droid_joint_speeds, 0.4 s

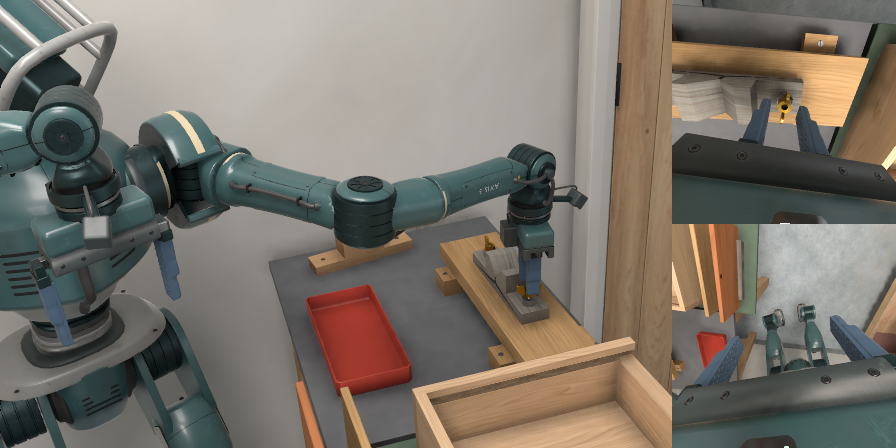R joints 131 15 -100 83 -51 97 -114, 416 -26 427, 0 0 -100, 0 -100 0, 110. L joints 86 19 95 71 92 85 -30, 356 647 132, 0 0 -100, 86 -51 0, 33. Torso joints 377. Base. Camera 1158 -198 882, -75 46 -47, 56 82 -11

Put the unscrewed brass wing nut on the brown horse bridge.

[0.00, 0.00, 0.00, 0.00, 0.00, 0.00, 0.00, 0.00, -0.05, 0.01, 0.05, -0.03, 0.03, -0.05, 0.01, 0.70, 0.000, 0.000, 0.000, 0.000]
